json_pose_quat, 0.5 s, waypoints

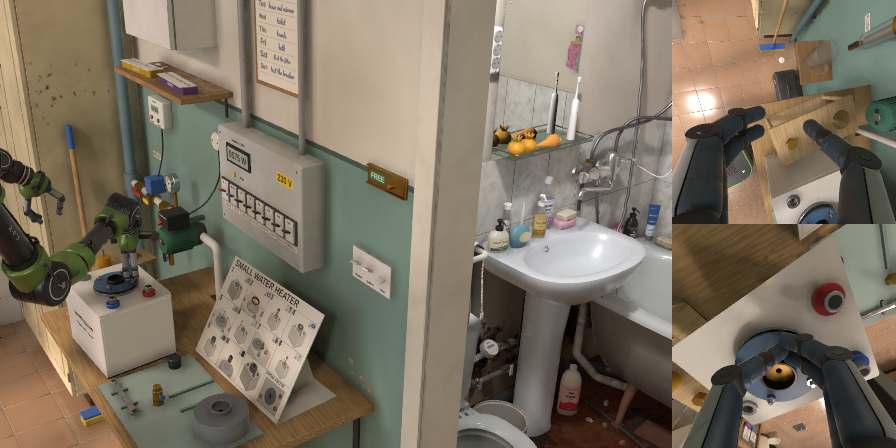R 582 58 239, -1 -1 -100, -58 -82 1, 0, tips 0 -4 142, 12 2 143, -12 6 145. L 550 440 321, 31 14 -94, 87 -44 22, 42, tips 0 30 146, 12 -28 146, -12 -29 147. Base. Camera -408 -1610 1207, 68 62 -40, 67 -74 1
{"right": {"position": [0.582, 0.058, 0.239], "rotation": [0.005, 0.953, -0.302, -0.003], "gripper": 0.000, "thumb": [0.000, -0.004, 0.142], "index": [0.012, 0.002, 0.143], "middle": [-0.012, 0.006, 0.145]}, "left": {"position": [0.550, 0.440, 0.321], "rotation": [0.025, 0.831, 0.529, 0.173], "gripper": 0.042, "thumb": [0.000, 0.030, 0.146], "index": [0.012, -0.028, 0.146], "middle": [-0.012, -0.029, 0.147]}, "base": [0.000, 0.000, 0.000]}

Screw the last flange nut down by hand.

{"right": {"position": [0.581, 0.057, 0.240], "rotation": [0.002, 0.952, -0.306, -0.001], "gripper": 0.015, "thumb": [0.000, -0.018, 0.147], "index": [0.012, 0.013, 0.146], "middle": [-0.012, 0.016, 0.147]}, "left": {"rotation": [0.024, 0.831, 0.529, 0.173], "thumb": [0.000, 0.030, 0.145], "index": [0.012, -0.029, 0.146]}, "base": [0.000, 0.000, -0.001]}
